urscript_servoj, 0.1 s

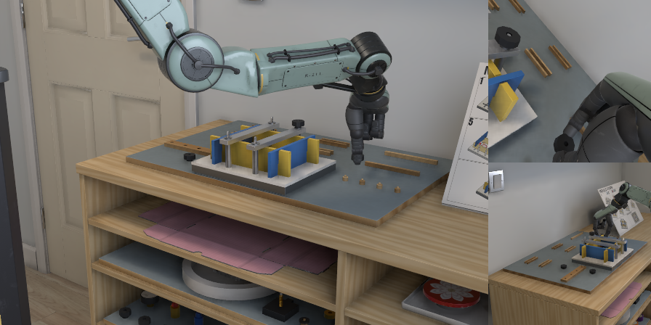R joints 24 26 68 32 -75 -60, 681 -148 67, 0 0 -100, 84 54 0, 9, tips 20 35 149, 21 75 150, 8 52 82, -13 49 73. Torso joints 739. Base. Camera -442 -1012 495, 64 70 -31, 74 -68 0
servoj([0.4255, 0.4602, 1.1940, 0.5515, -1.3060, -1.0447])
rq_move(235)
set_thumb([0.020, 0.035, 0.149])
set_index([0.021, 0.075, 0.150])
set_middle([0.008, 0.052, 0.082])
set_ring([-0.013, 0.049, 0.073])
set_torso([0.739])
set_base([0.000, 0.000, 0.0000])

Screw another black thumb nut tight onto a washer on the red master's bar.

servoj([0.3832, 0.4211, 1.3771, 0.5197, -1.4117, -0.9316])
rq_move(255)
set_thumb([0.021, 0.048, 0.145])
set_index([0.023, 0.062, 0.146])
set_middle([0.008, 0.052, 0.079])
set_ring([-0.013, 0.050, 0.071])
set_base([0.000, 0.000, -0.0002])
